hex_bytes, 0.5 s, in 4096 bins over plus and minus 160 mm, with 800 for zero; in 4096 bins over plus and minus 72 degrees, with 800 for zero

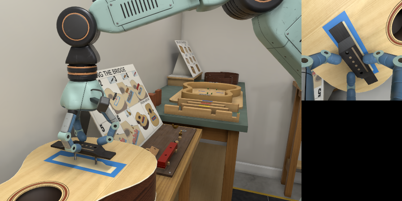R -139 228 490, 0 100 1, -99 0 -14, 41, tips 0 -30 132, 27 16 133, -22 11 132. Base. Camera 354, 0 24 97, 100 -2 0

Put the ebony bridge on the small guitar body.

8007FD95E800800800CF9800800800800800800800800800800800800
